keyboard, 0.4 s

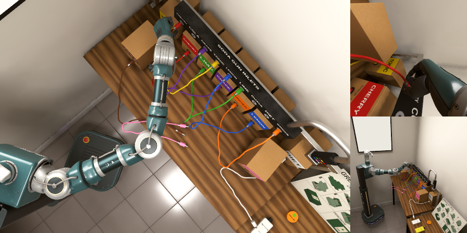R -3 1059 460, 54 70 48, -66 0 75, 11, tips 15 29 124, 15 65 126, 7 44 74, -10 41 66, -22 39 60. Base. Camera 1338, 1 100 9, 100 -1 0

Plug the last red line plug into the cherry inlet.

> d2 f1 s1 q4 x11 thumb 0 6 0 index 1 -9 0
